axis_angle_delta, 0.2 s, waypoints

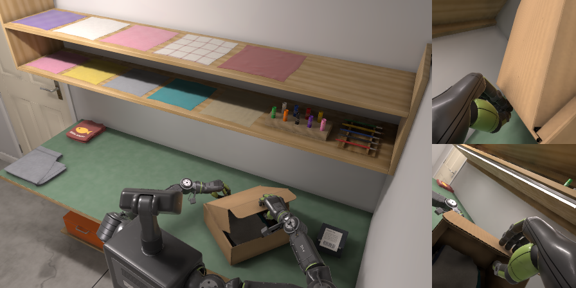R 506 -139 301, 34 50 -80, 45 66 60, 29, tips 15 26 124, 21 70 125, 4 70 125, -12 70 122, -28 72 109. L 660 140 90, 41 -51 -76, -50 57 -65, 0, tips 12 -40 123, 21 -48 125, 4 -50 125, -12 -51 122, -28 -53 109. Base. Camera -474 -598 1384, 66 47 -58, 58 -81 0

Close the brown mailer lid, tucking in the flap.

right position: -0.2 -0.3 -1.9; rotation: 0.84 -0.55 0.02 3.3; gripper: 2.0; thumb: 0.0 0.6 -0.1; index: 0.0 -0.2 0.0; middle: 0.0 -0.3 -0.1; ring: 0.0 -0.5 0.0; little: 0.0 -0.5 0.0
left position: 0.0 0.0 0.0; rotation: 0.15 -0.10 -0.98 0.4; thumb: 0.1 -0.3 -0.1; index: 0.1 -0.3 0.0; middle: 0.0 0.1 0.0; ring: 0.0 -0.1 0.0; little: 0.0 -0.1 0.0
base: 0.0 0.0 0.0
